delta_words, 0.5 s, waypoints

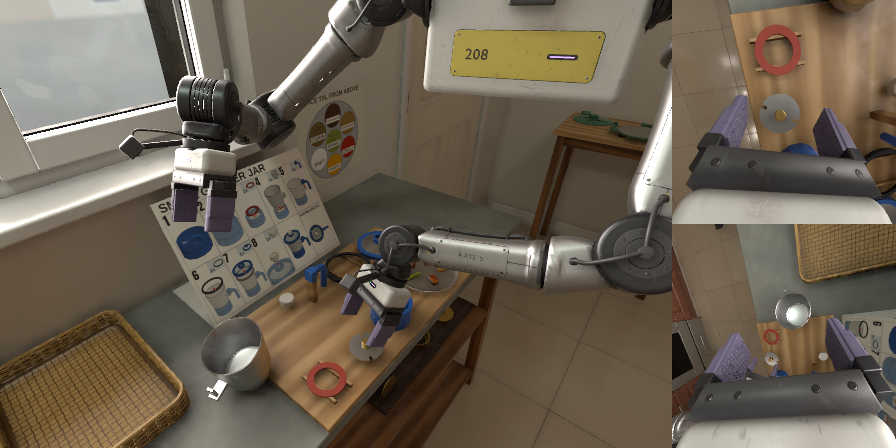R -217 299 500, -14 88 -45, -74 21 64, 94. L 35 545 511, -42 87 -24, -49 0 87, 82. Base. Camera 645, -2 53 85, 100 3 0

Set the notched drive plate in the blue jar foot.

R right 0 L down 15 tipaway 0 close 39 B500500500
